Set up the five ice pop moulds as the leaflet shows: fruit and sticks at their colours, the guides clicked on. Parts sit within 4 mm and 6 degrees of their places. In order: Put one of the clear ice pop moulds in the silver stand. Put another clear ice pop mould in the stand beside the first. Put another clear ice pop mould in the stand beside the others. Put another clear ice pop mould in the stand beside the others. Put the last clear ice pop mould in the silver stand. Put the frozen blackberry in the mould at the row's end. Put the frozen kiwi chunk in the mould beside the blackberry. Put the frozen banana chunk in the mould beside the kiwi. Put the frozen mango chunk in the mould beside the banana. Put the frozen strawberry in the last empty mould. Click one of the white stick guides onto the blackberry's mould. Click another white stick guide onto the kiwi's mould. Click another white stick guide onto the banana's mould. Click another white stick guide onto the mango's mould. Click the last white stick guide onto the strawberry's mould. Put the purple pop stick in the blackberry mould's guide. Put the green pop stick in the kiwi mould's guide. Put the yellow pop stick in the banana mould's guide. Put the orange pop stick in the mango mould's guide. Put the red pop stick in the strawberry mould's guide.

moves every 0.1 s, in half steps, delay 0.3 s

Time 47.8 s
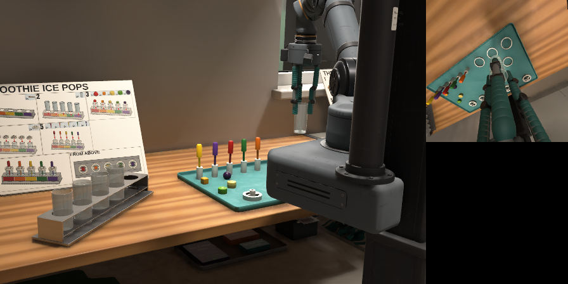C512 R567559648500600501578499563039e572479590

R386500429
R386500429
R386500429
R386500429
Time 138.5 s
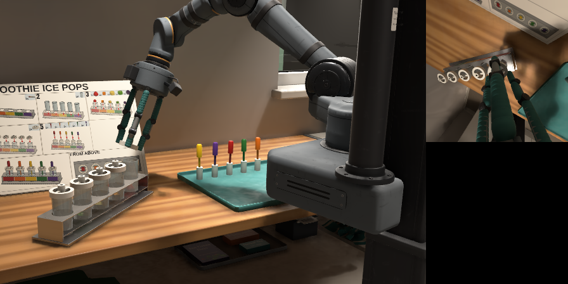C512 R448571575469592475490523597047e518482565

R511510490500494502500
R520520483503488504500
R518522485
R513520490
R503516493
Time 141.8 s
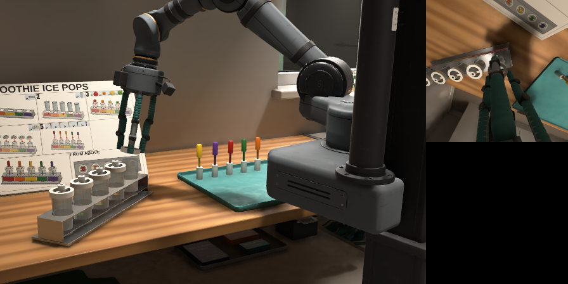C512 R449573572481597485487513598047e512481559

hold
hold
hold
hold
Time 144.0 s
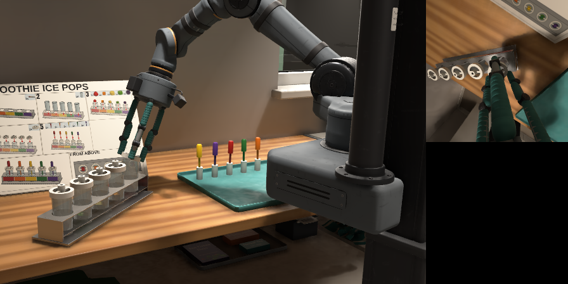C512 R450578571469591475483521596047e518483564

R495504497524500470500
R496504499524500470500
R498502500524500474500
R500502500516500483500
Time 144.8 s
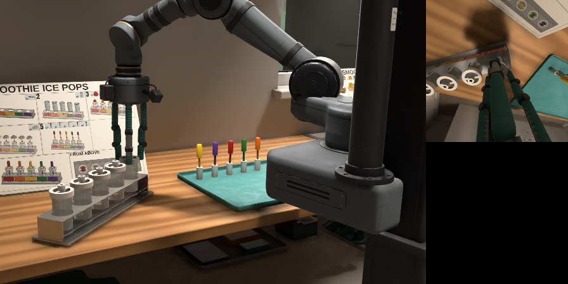C512 R448579570500600500487500599047e500485552

hold
hold
hold
R500508500
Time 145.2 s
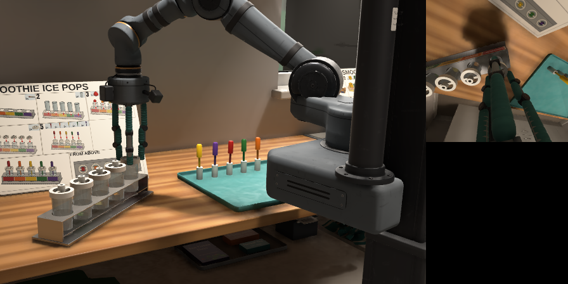C512 R449579570500600500487500599047e500485552

R500516500
R500522500
R500528502
R500530502
R500528500
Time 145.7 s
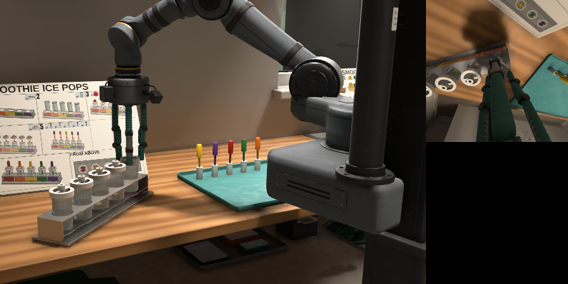C512 R449580570500600500487500599047e500485552

R500516500
R502506500500500498511
R502502500
hold
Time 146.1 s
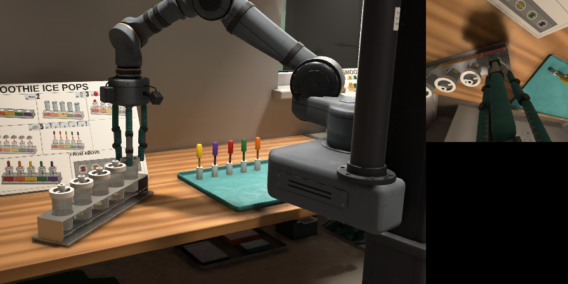C512 R448580570499600500487500599047e500485552

hold
R500496500
R503482504
R509464509500502500475
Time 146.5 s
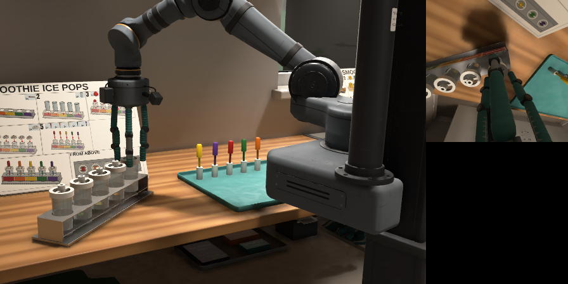C512 R449580570500600500487500599057e500485552

R532448525500510500500
R558446546500520500500
R583462566498536498500
R597482578498552498500
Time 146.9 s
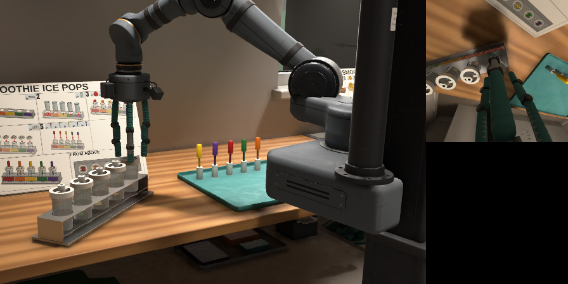C512 R450576571500600500488500599057e502483552

R600498582500562498500
R600506580500566498500
R599510578500564498500
R598512580500562500500
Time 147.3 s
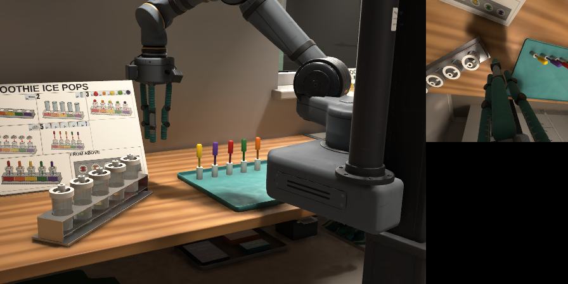C512 R463568582500600500508500600034e515476558

R593514575502556500500
R583512566502544498500
R560508547500528498500
R537506531500516500500
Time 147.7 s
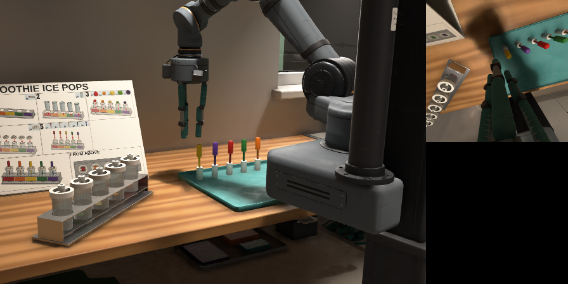C512 R487570602500600500559501581034e529473567

R519504515
hold
hold
hold
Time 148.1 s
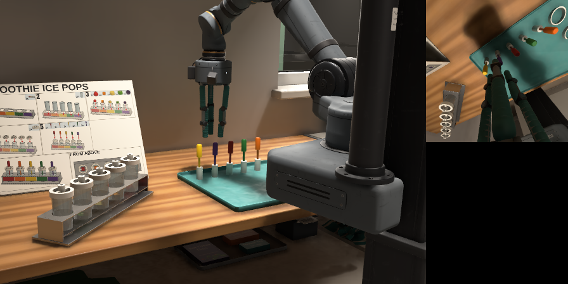C512 R501572613500600499577501564034e536474573

hold
hold
R498500498500502500500
Re502506502
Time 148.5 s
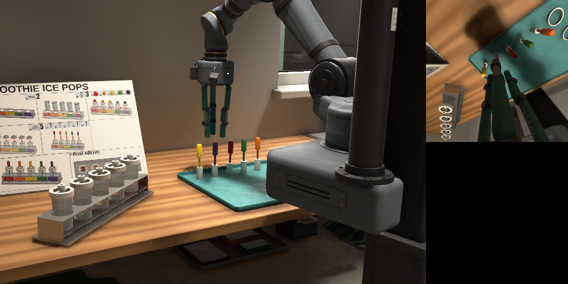C512 R502572614500600500577500564034e537474573

hold
hold
hold
R504512501
R509526503
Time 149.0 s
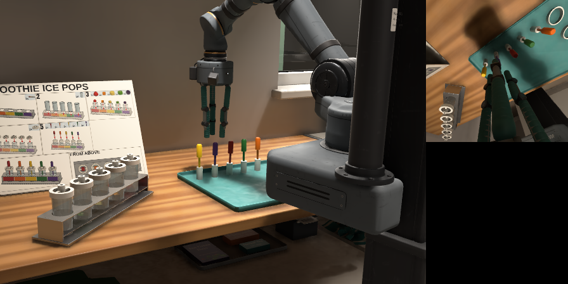C512 R502572614500600500577500563034e537475573

R507540503
R502548500
R500544500
R500530500500500500474
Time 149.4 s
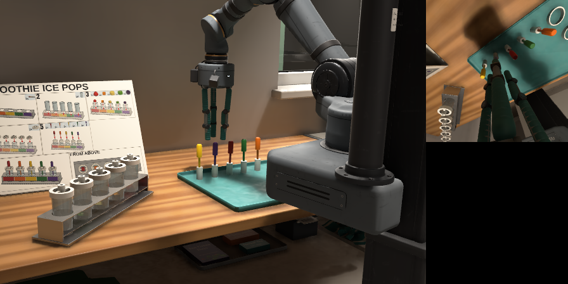C512 R502574614500600500577500563034e537475574

R502514500
hold
R500500500
hold
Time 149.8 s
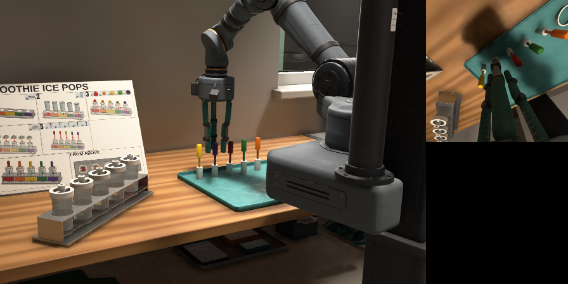C512 R503584614500600500577500563034e535479577

hold
hold
hold
R500498500
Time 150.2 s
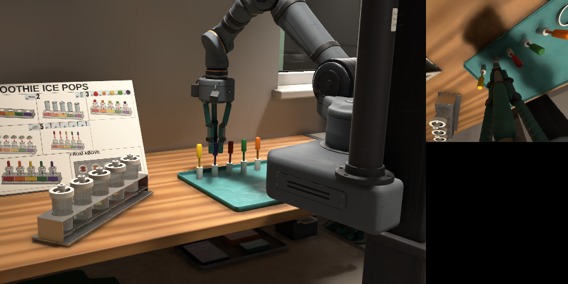C512 R503584614500600500577500563014e535479577

R500482500
R498460500
R498430498
R495406495
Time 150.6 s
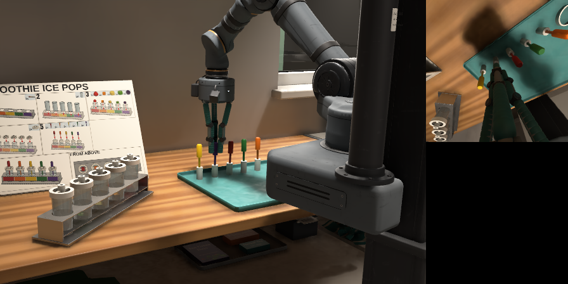C512 R503584614500600500577500563013e535479577

R482392478
R469394458
R451412435
R436438417
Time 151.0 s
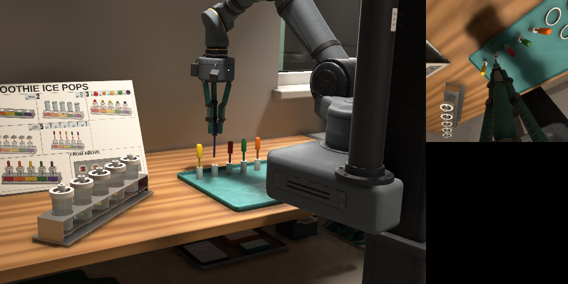C512 R502567613499600500577500563013e538473572

R427466406
R424484401500498498500
R423496399
R425504398
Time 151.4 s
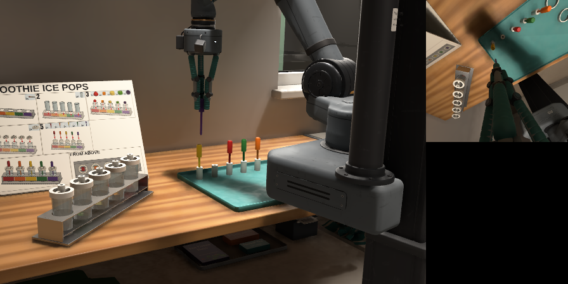C512 R491550598499600500578500563013e536466562

R425508398e458506464
R423508399
R424506401
R423508399
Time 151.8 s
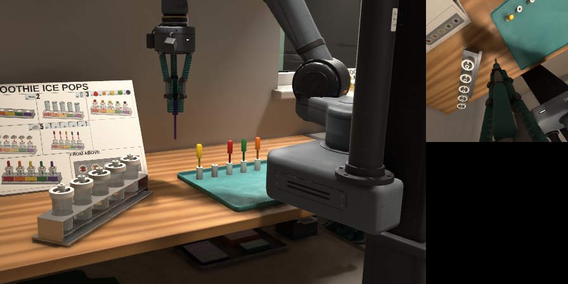C512 R477549578500600501577499564013e527465551

R424508401
R426508400
R426506400
R424506401
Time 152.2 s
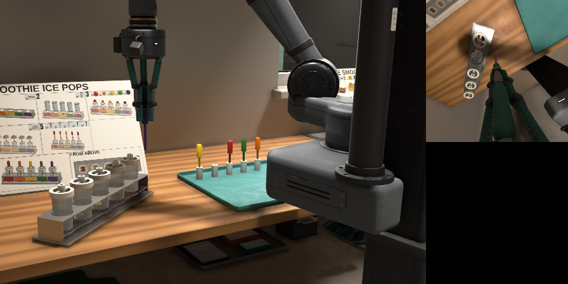C512 R458551553500600500577499564013e516467542

R424508401
R424508401500500500500
R429506408
R439506419
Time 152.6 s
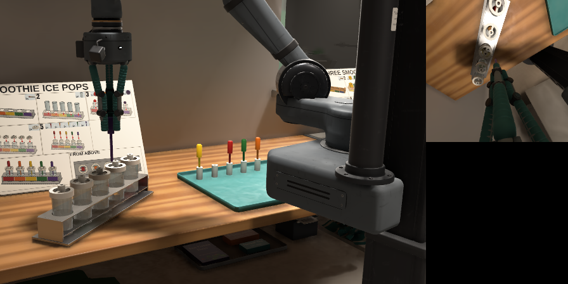C512 R442552531500600500577500564013e501471530

R456504440
R470502462
R485502484
hold
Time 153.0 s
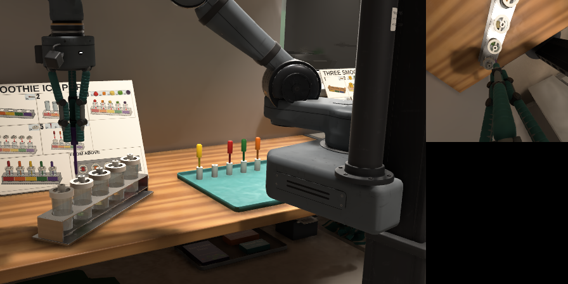C512 R428554512501600500577499564013e487479517

hold
R500498500
R498500498
R493504491
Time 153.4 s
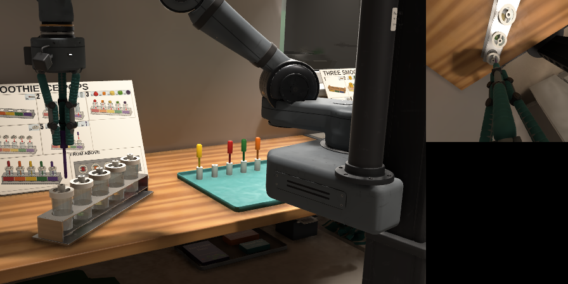C512 R425554508500600500577500564013e483481513

R487508484
R490510487
R495510495
R500510500
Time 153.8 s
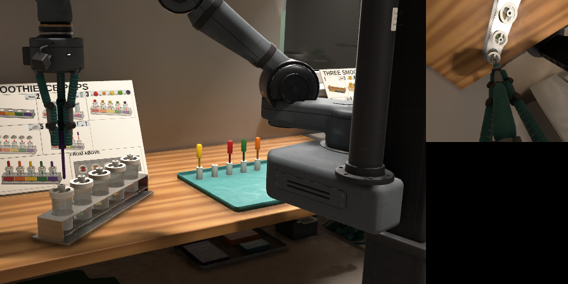C512 R424555507500600500577500564013e482482513

R502512502
R500512500
R500512500
hold
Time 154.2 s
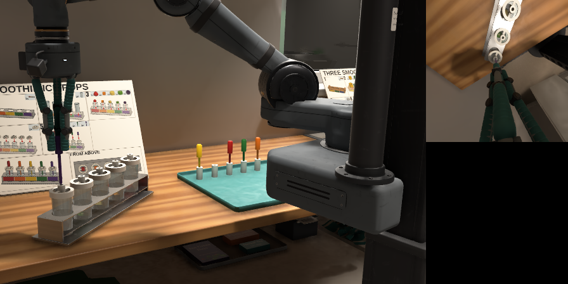C512 R423557506500600500577500564013e481483511

hold
hold
R500516500
R500532500
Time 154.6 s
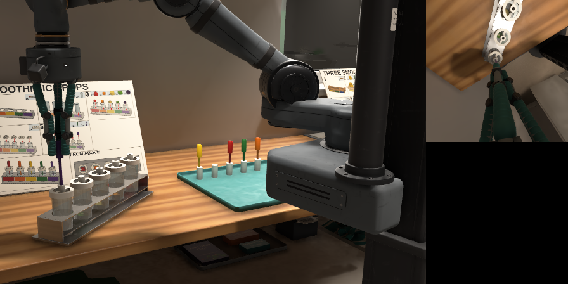C512 R423559506500600500577500564013e481484512

R500548500
R500554500e497524509
R500546500
R500532502500500500514
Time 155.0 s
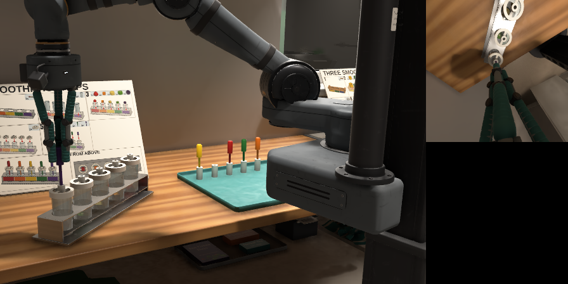C512 R423564506501600500577500564013e481485512

R500516500
hold
hold
R502496500
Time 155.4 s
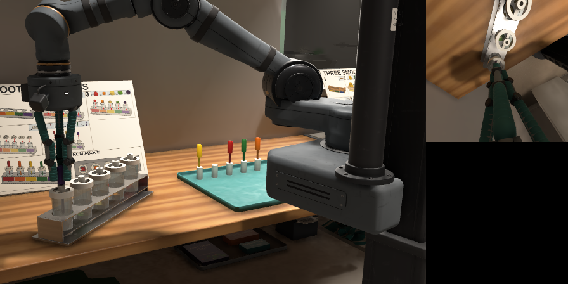C512 R423572506501600500577499564015e480489513

R500482500
R500460502500500500507
R503432506
R510414511
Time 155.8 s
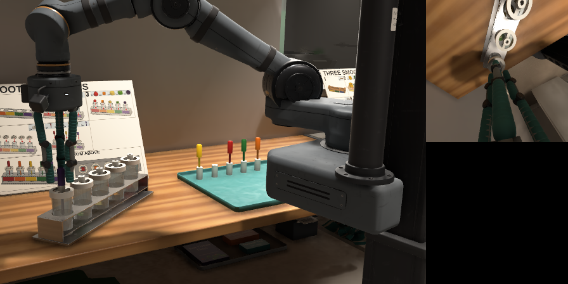C512 R423573506501600500577499564027e480489513

R522424525500500500500
R535448541
R553480565
R567504581
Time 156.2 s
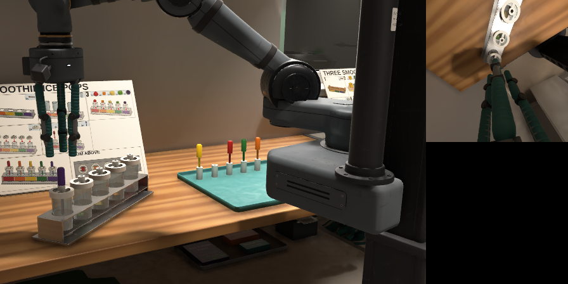C512 R424559507500600500577500564034e482484513

R577514589
R581516593
R582516595
R582516595500502500500
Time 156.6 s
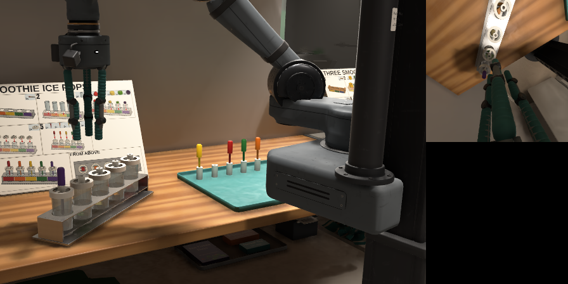C512 R437554523500600500577500564034e493475522

R579514593
R579514593
R579516593
R580516595500502498500
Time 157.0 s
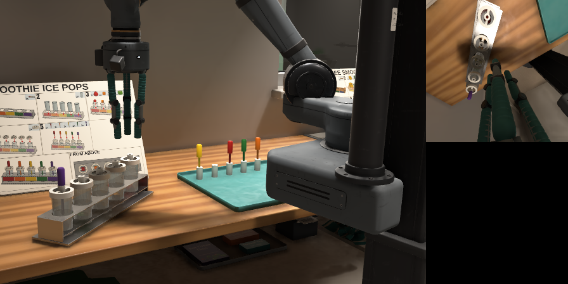C512 R454558544499600500577500563034e509469535

R582516595
R580516595e554504548
R580516595e552506549
R580516595500500500500e548504545
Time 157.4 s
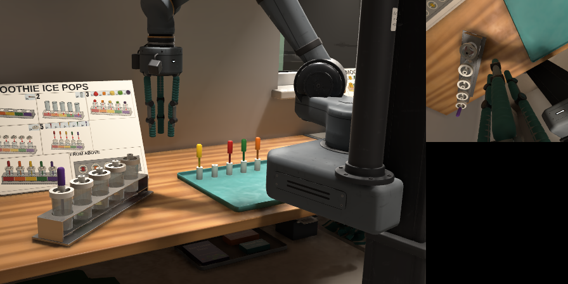C512 R471561564500600500578500563034e522466545

R579516593
R579516593
R579516593
R580516595
